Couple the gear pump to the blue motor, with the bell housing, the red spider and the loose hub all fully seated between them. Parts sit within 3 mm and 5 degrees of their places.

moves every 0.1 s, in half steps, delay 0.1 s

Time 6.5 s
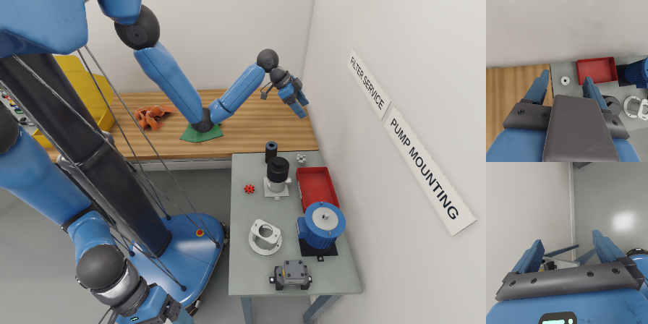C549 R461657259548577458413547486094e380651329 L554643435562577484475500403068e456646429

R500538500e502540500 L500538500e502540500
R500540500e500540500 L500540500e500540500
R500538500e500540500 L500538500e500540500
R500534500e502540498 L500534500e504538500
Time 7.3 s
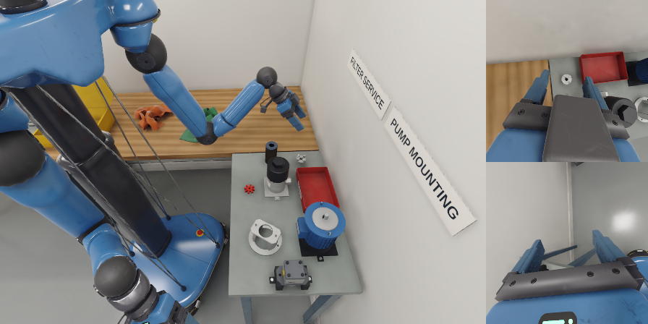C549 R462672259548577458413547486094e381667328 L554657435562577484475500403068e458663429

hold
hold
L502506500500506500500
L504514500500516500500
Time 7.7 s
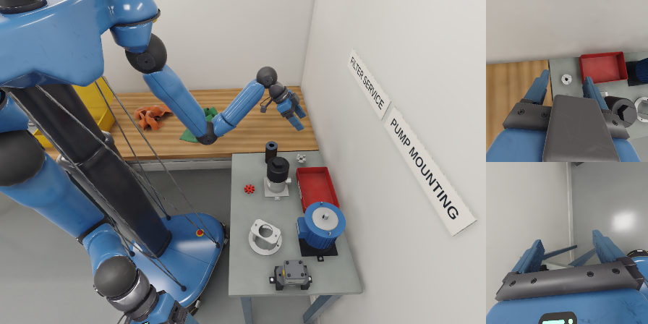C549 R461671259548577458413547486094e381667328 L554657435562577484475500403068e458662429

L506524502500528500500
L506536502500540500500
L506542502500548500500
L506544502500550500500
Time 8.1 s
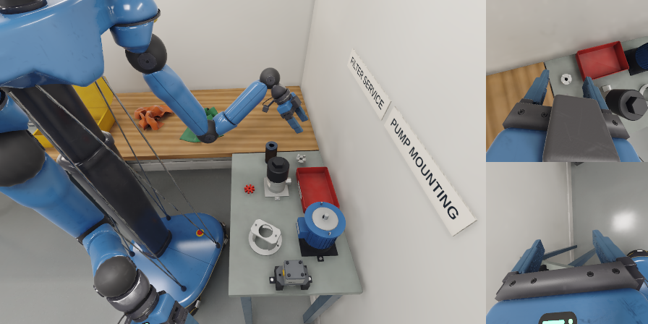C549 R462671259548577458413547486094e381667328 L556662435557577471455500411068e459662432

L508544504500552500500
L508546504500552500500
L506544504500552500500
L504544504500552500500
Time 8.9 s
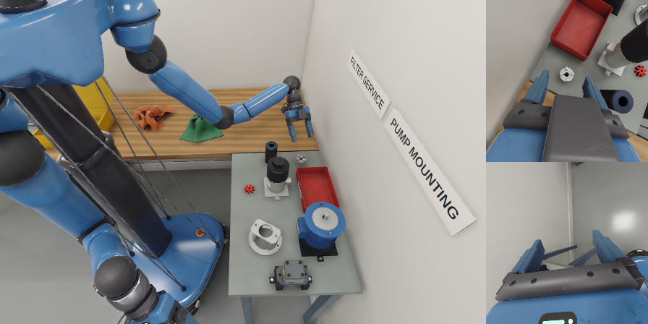C549 R462671259548577458413547486094e381667328 L558683436518576438404500471068e475652442

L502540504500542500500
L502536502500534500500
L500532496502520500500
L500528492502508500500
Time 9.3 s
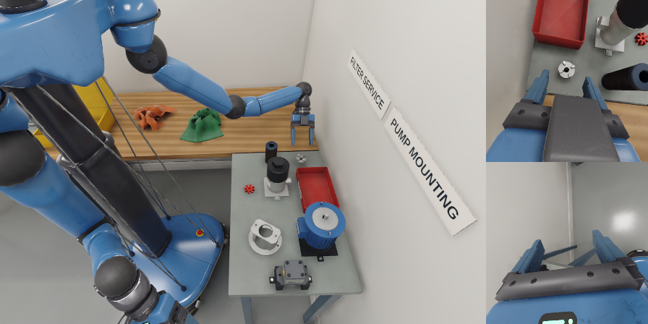C549 R462672259548577458413547486094e381667328 L559692437497576435400500504068e487642446

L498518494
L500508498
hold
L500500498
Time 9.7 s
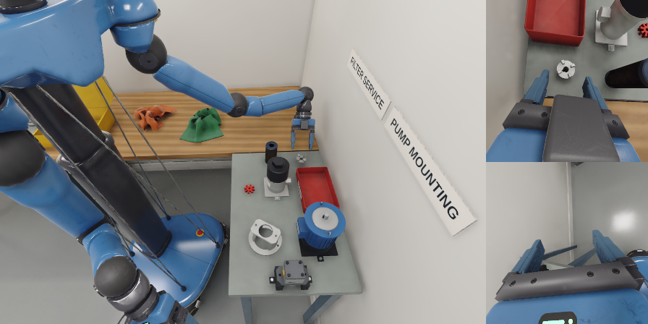C549 R462672259548577458413547486094e381667328 L559696436495577436400500507068e488641445

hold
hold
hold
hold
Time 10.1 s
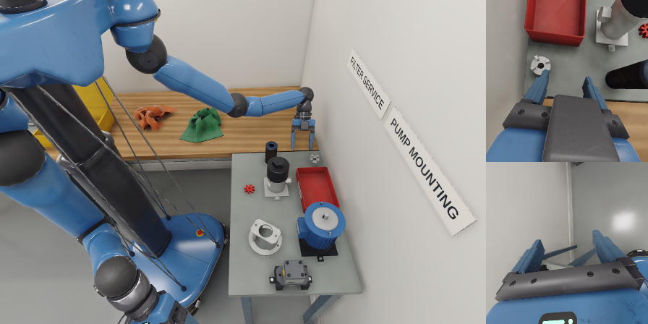C549 R462672259548577458413547486094e381667328 L559696436495577436400500507068e488641445

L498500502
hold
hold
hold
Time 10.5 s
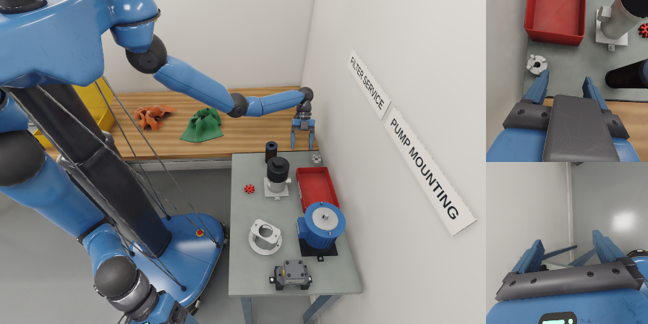C549 R462671259548577458413547486094e381667328 L559696436495577436400500507068e488641445

L502494498500494498500
L504488496500484498500
L506480496502470500500
L510472493502458502500
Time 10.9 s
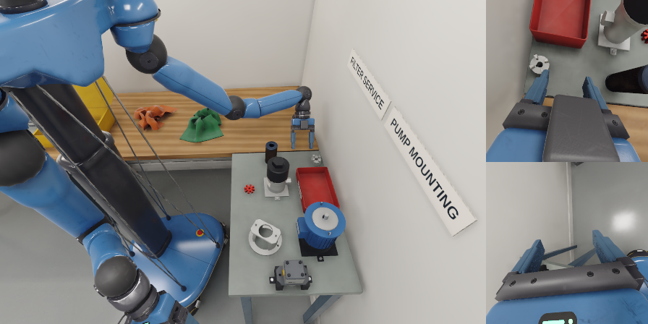C549 R462672259548577458413547486094e381667328 L560695436501577436400500498068e486643444

L512468491502450500500
L512466491502446500500
L512466493502446500500
L514466495502446502500
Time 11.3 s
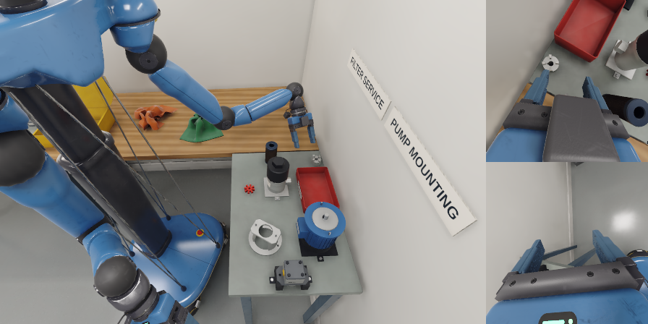C549 R462671259548577458413547486094e381667328 L562687434525578443408500460068e475652440

L512468495500446502500
L512470493500446502500
L512472491502446502500
L514474493502446502500
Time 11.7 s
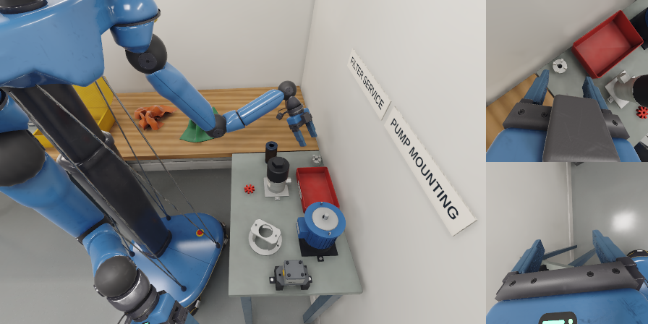C549 R462671259548577458413547486094e381667328 L565680433545580459433500426068e467658435

L514478491500446502500
L515482489500446502500
L515486487500448502500
L515488485500446502500
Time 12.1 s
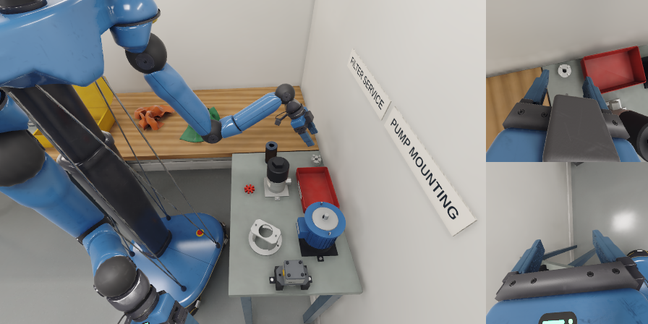C549 R462671259548577458413547486094e381667328 L568676431556581482469500405068e463660429

L515492483500446502500
L517494481500446502500
L517498481500446504500
L515500481498446504500
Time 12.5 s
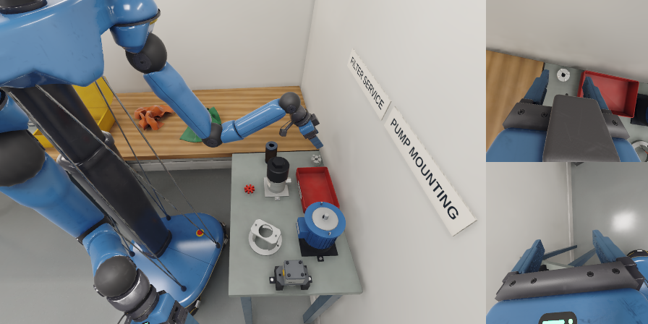C549 R461671259548577458413547486094e381667328 L572674427557582506510500401068e465660423

L513504483498446502500
L511508487500446502500
L509512489498446502500
L505516490498446502500
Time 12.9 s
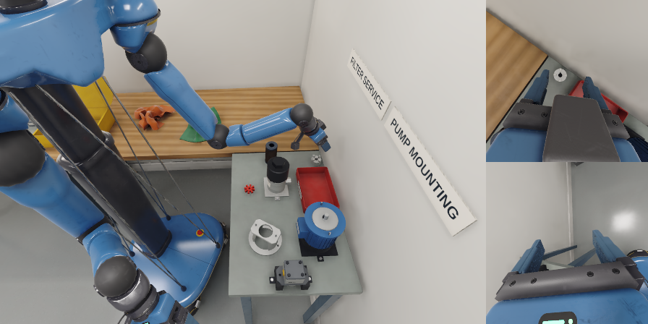C549 R462672259548577458413547486094e381667328 L575675423548583528550500413068e472656417

L504520494498446502500
L502524496498446502500
L500528498498446502500
L498532500496446500500
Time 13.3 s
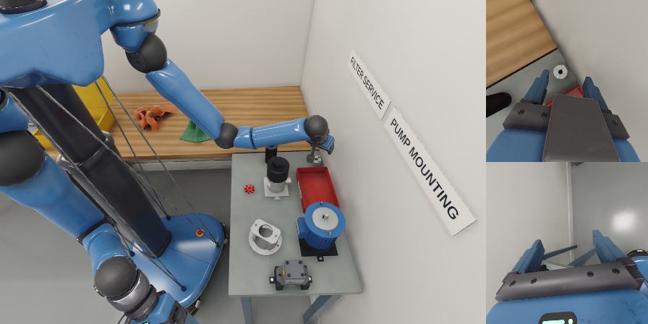C549 R462672259548577458413547486094e381667328 L576681422532584544581500441068e480651412

L498534502496446500500
L500538504498448502500
L502536504498454502500
L502536506496464500500
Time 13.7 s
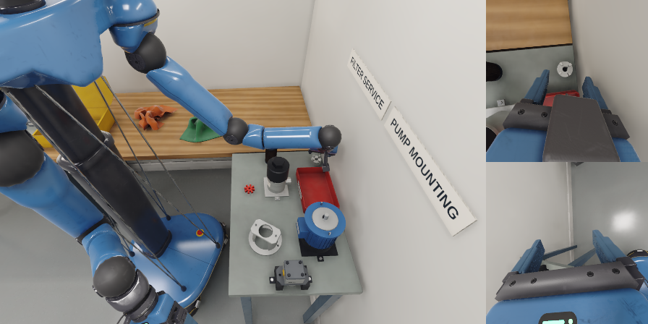C549 R461671258549577458413547486094e381667328 L575688422512585552598500478067e489643409

L504534508496478500500
L505534512498490502500
L505526510498496502500
L506516506
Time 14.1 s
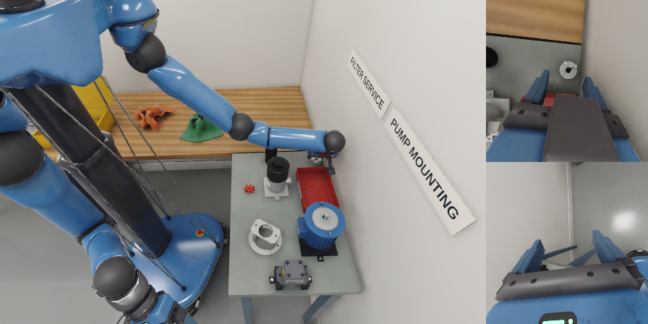C549 R461671259549577458413547486094e381667328 L574694423504585552600500493067e494637408

L506506504
hold
hold
L508512508
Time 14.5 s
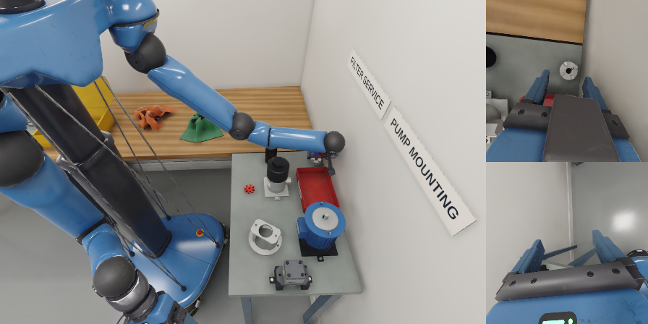C549 R461671259549577458413547486094e381667328 L574695423504585552600500493067e494637409

L511522511
L515538519
L518550527
L518550529498502502500
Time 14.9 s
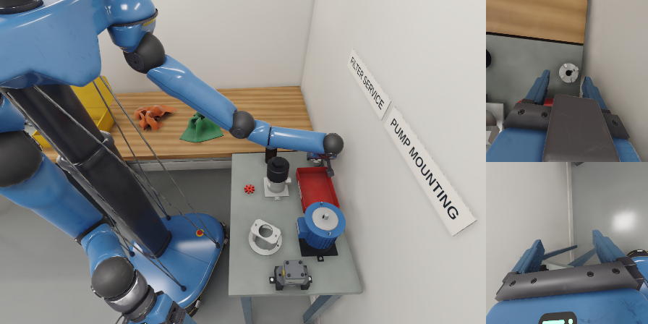C549 R460671258549577458413548486094e381667328 L574699425504585552600499493065e495636409

L520546529
L519538525
L517530521498502504460
L517524517496502504460
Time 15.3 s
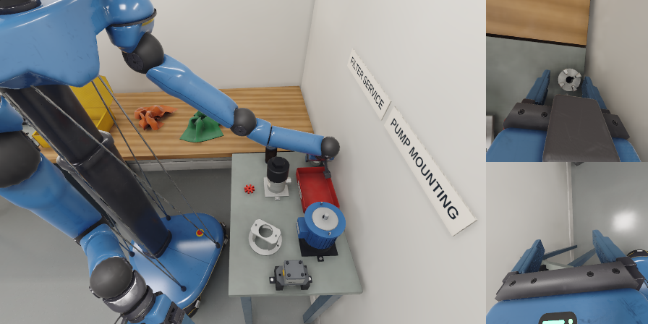C549 R460671258549577458413548486094e381667328 L575705429505585552600498493064e497634410

L519518513496500504460
hold
L513510509498502506460
L509508510497500512460
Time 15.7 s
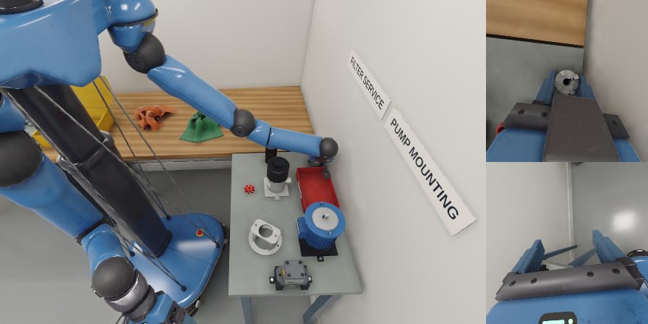C549 R461671259549577458413548486094e381667328 L576707430509585552600495492043e496636411

L509508510497498512490
L509508510497498512490
L509508510497498512490
hold
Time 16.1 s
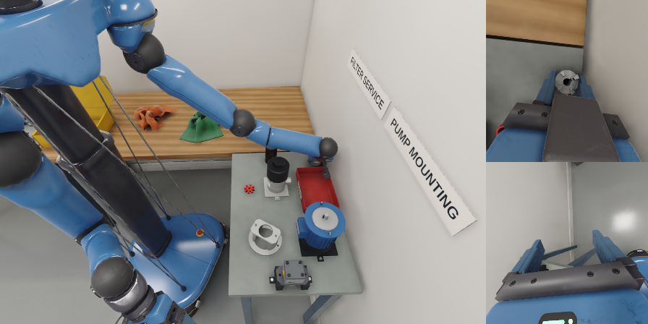C549 R460671258549577458413548486094e381667328 L576707430509585552599495491043e496636411

hold
hold
L508508508
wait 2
L498498508
L488486507
L480466497498506506500
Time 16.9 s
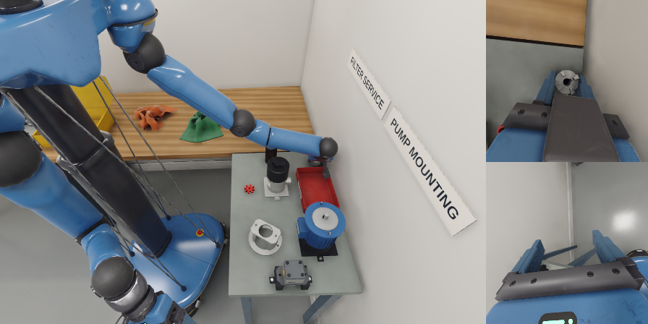C549 R461671258549577458413547486094e381667328 L575707430507585552600497491043e496636411

L471446488500514502500
L466428472504530500500
L471416456506544498500
L475412449506550498500
